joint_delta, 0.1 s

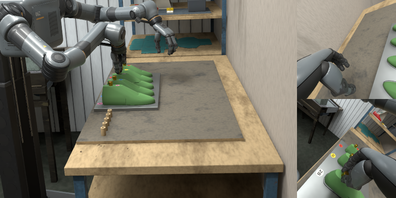R joints 50 26 -59 115 72 -70 -21, 386 135 118, 0 2 -100, -27 96 2, 7, tips 16 34 123, 24 57 125, 6 58 124, -14 43 57. L joints 13 74 -14 119 66 -61 17, 561 320 170, 0 -1 -100, -94 34 0, 50, tips 17 -13 124, 27 -79 125, 6 -80 125, -13 -40 67. Torso joints 715. Base. Camera 1126 -1660 634, -30 90 -32, 95 30 -4

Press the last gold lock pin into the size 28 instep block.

R499500498499497502499493t505533485i498481492m500484492r500500500 L499500500501499500500500t500500500i500500500m500500500r500500499
